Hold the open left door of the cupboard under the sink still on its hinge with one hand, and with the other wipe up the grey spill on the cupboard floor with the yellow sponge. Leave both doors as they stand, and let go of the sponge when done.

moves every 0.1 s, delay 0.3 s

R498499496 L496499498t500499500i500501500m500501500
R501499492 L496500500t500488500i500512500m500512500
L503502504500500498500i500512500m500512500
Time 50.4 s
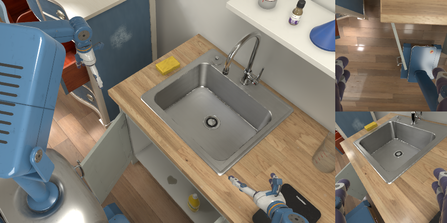C555 R566741353481554582598520509126t500425646i512574647m488574647e515672259 L416741465496600498564501423126t500575645i512426647m488426647e350662418

L514506512502500496500t500490500i500510500m500510500
L525510520503501494500t500494502i500504501m500504501
L532514525504501492500t500501500i500502500m500502500
L536515528505501491500t500501499
L536515528506502491500t500500498
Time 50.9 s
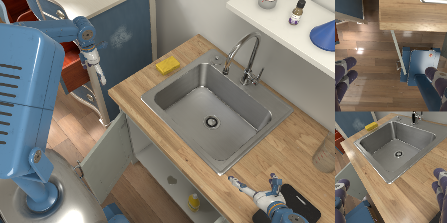C555 R567741352481555582598520509126t500425646i512574647m488574647e515672259 L421743470500600499564500423107t500563646i512439647m488439647e355660418

L536514527507502490500t500491501i500506501m500506501
L536515527507501490500t500479501i500516501m500516501
L536515528507501490500t500501499i500499499m500499499
L536515527507501490500t500507499
L537515527508501490500
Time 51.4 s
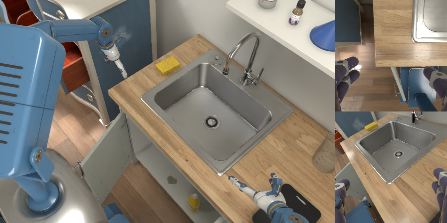C555 R567741352481555582598520509126t500425646i512574647m488574647e515672259 L443751486515599508561497421098t500558646i512443648m488443648e376661423

L536516527508500489500
L536516526509500489500i500498500m500498500
L537516526509500489500
L538516526510500489500
L535515523510500489500
